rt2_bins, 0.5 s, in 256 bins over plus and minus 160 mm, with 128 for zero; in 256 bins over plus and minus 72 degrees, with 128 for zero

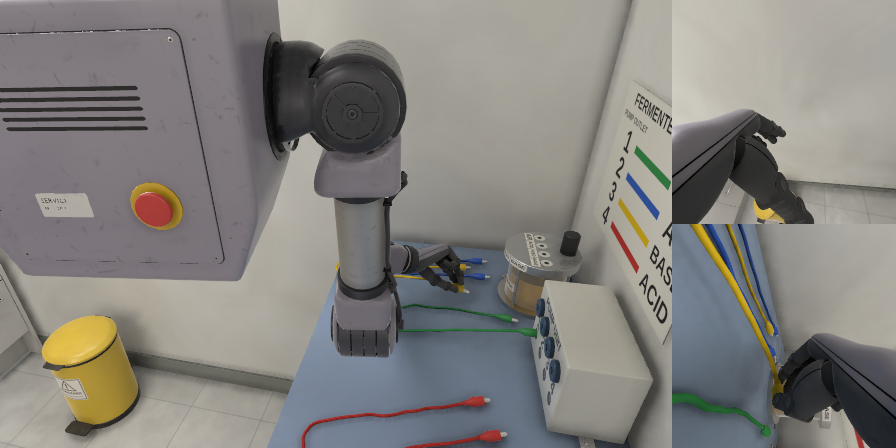R 434 -429 54, -21 -74 -64, 89 -41 18, 7, tips 14 35 124, 21 59 126, 5 55 125, -11 40 59, -27 37 54. L 569 236 288, 7 -3 -100, -92 -38 -5, 96, tips 15 12 123, 26 -105 124, 5 -106 125, -16 -106 122, -40 -102 103. Base. Camera -419 -249 713, 86 10 -50, 9 -100 -4

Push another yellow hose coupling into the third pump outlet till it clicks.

0 124 127 135 128 129 129 255 128 128 128 128 128 128 128 128 128 128 129 126 128 129 126 128 128 128 128 128 128 0 128 128 128 128 128 128 128 128 128 128 128 128 128 128 128 128 128 128
